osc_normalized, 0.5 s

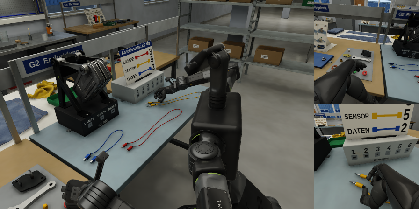R 422 -480 37, 42 44 -80, 71 -70 -1, 12, tips 17 28 107, 17 66 108, 6 43 74, -10 40 66, -21 39 60. L 378 369 172, 11 -63 -77, -98 -17 0, 96, tips 15 12 123, 21 -106 124, 4 -106 125, -13 -107 122, -28 -104 102. Base. Camera 20 753 757, 27 -82 -50, -95 -31 0

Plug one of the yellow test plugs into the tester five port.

[0.016, 0.006, -0.036, -0.016, 0.005, -0.044, 0.75, 0.000, 0.000, 0.000, 0.000, 0.000, 0.000, 0.000, 0.000, 0.000, 0.000, 0.000, 0.000, 0.000, 0.000, 0.000, 0.000, 0.000, 0.000, 0.000, 0.000, 0.000, -1.00, 0.000, 0.000, 0.000, 0.000, 0.000, 0.000, 0.000, 0.000, 0.000, 0.000, 0.000, 0.000, 0.000, 0.000, 0.000, 0.000, 0.000, 0.000]
